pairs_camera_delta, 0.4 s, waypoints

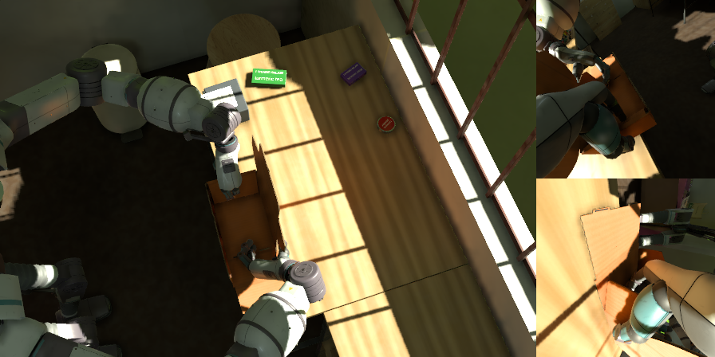R -8 189 1915, -4 -59 81, -93 32 19, 63, tips 21 16 153, 30 99 156, 6 100 154. L -119 13 1973, -1 23 97, -26 -94 22, 18, tips 22 -35 152, 22 -92 154, 9 -54 88. Base. Camera 2644, -3 -39 -92

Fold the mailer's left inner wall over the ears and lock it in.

R: position x=-1 y=+8 z=+17 rotation rx=-0.6 ry=+1.7 rz=-0.4 grip=+6 thumb thumb_x=+0 thumb_y=+3 thumb_z=+0 index index_x=+11 index_y=+19 index_z=-2 middle middle_x=+0 middle_y=+0 middle_z=+0 | L: position x=+2 y=+0 z=+4 rotation rx=+0.2 ry=-0.3 rz=+0.0 grip=-6 thumb thumb_x=+0 thumb_y=-4 thumb_z=+0 index index_x=+0 index_y=+5 index_z=+0 middle middle_x=+0 middle_y=+0 middle_z=+1 | base forward=+0 left=+0 turn_left=+0.0
